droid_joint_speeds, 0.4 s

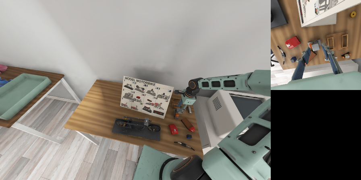R joints 38 54 46 109 -56 44 -64, 495 -19 122, -1 0 -100, 97 25 -1, 50. Torso joints 451. Base. Camera -8 165 804, 60 25 -76, 38 -92 0

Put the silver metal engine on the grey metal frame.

[-0.06, 0.05, -0.09, 0.01, -0.09, -0.10, 0.08, 0.88, 0.000, 0.000, 0.000, 0.000]
